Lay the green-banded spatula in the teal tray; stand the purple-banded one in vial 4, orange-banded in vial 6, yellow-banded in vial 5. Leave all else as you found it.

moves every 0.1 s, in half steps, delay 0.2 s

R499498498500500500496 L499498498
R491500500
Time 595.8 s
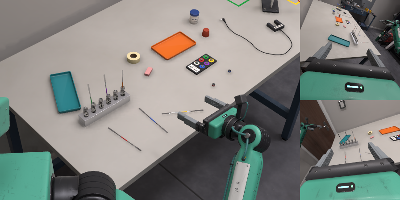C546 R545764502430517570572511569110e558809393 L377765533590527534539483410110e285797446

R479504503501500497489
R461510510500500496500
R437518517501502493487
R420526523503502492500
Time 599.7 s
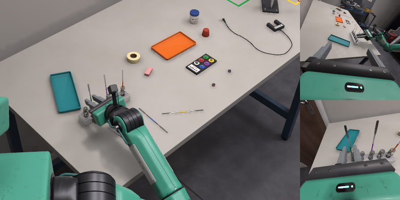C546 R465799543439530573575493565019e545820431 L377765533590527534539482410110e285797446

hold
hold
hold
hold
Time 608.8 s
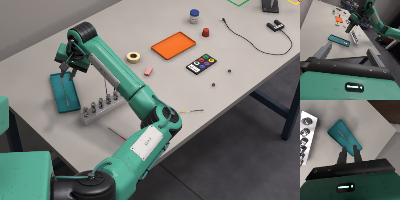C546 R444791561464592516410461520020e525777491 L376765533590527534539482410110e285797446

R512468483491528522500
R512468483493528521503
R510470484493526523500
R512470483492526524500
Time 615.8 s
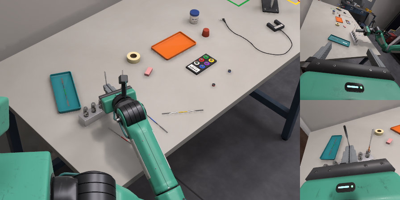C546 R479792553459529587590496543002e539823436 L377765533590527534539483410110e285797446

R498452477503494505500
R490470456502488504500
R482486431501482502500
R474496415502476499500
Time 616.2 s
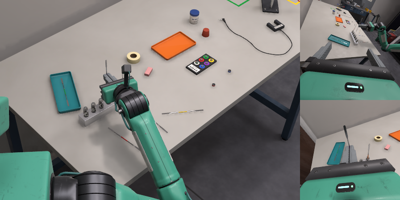C546 R478780550455526586589500546002e542820437 L376765533590527534539482410110e285797446

R473502413502476499500
R475504421500478500500
R481502443500484500500
R490500465500490500500e520484481
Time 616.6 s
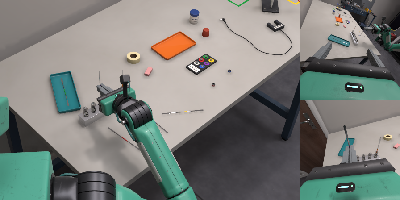C546 R473779532442525578580500560002e550817425 L377765533590527534539483410110e285797446

R494498483
R497500495500498500500
hold
hold
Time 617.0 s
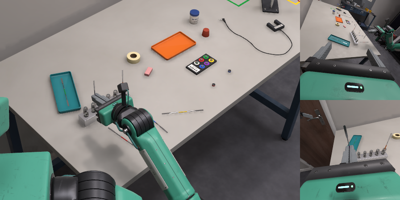C546 R471780526437525574576500565002e553815422 L377765533590527534539483410110e285797446

R493498508
R483498519
R471500532
R465500537
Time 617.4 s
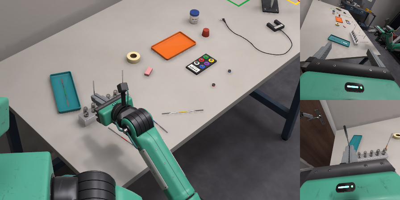C546 R470780527437525573576500565002e552815423 L377765533590527534539483410110e285797446

R466500536
R471502527
R483508515
R495512504
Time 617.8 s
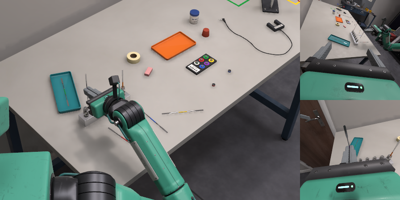C546 R463780536437525573576500565002e544819436 L377765533590527534539482410110e285797446

R501516497
R501520497
R499530498
R499542498
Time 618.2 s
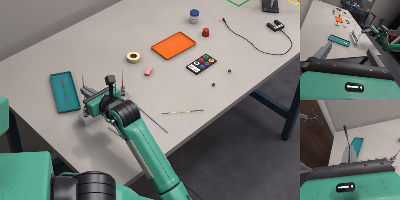C546 R461784537437525573576500565002e543820434 L377765533590527534539483410110e285797446

R501548497
R502548499
R502536499
R501522497
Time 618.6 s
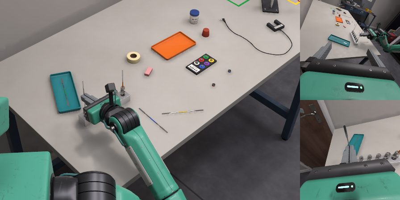C546 R461794537437525573576500565002e542823428 L376765533590527534539483410110e285797446

R499510498
R499502498
hold
hold
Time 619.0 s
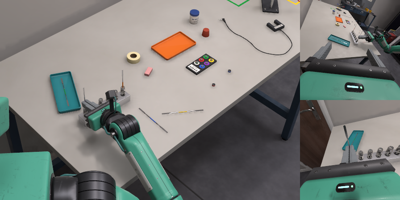C546 R461798537437525573576500565002e542824426 L377765533590527534539483410110e285797446

R501498497500500500522
hold
hold
hold
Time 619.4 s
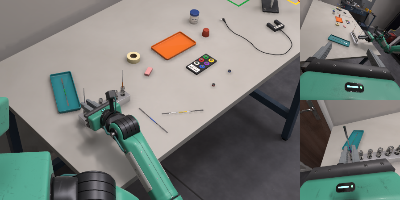C546 R461798537437525573576500565022e542824426 L377765533590527534539483410110e285797446

R501498497
R508494489
R517490481
R532486469
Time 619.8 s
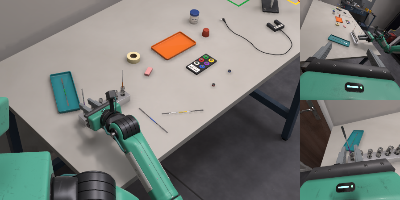C546 R462798536437525573576500565024e543823426 L376765533590527534539482410110e285797446

R544486467500502500500
R562486490503508501500
R574490520505516502500
R584492541507520501500
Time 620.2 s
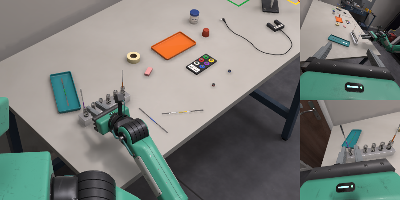C546 R470796531438525574577500564024e549820420 L377765533590527534539483410110e285797446

R588492548507522501503e505494496
R583492547507522501500e503496501
R575492539507518501500e497502504
R554494529504514500500e496504506
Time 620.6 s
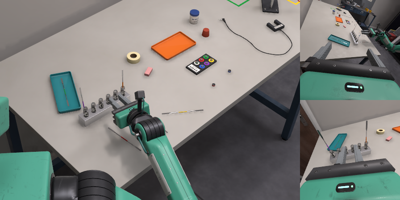C546 R489794541450520584586498552027e552817416 L377765533590527534539482410110e285797446

R533496517503510501500e496504506
R514496506e495504504
hold
hold
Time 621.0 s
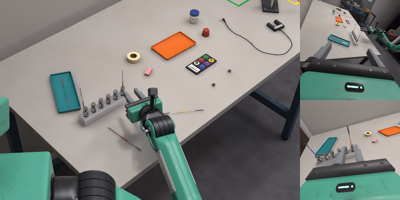C546 R499793546458518589590497544027e552817416 L377765533590527534539483410110e285797446

hold
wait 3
R497498499
hold
hold
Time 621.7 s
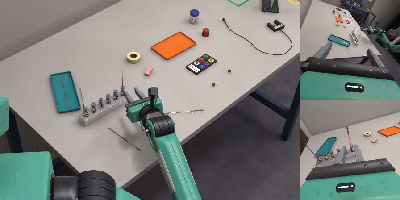C546 R499793547458517589590497543027e551817416 L377765533590527534539483410110e285797446

hold
R495502504500500500497
R490506516500500500493
R483512535
R476520547
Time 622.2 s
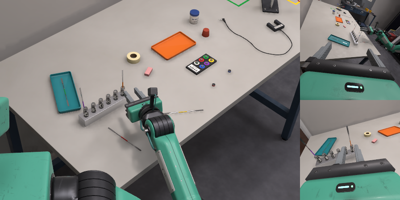C546 R499793547458518589590497543026e551818417 L377765533590527534539483410110e285797446

R474518548
R478512542
R485506529
R489504519
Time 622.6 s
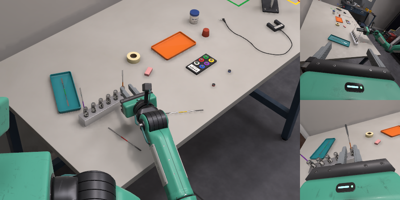C546 R494797557458518589590497543020e545821426 L377765533590527534539482410110e285797446

R493500508
R498498501
hold
R501498497500500500480
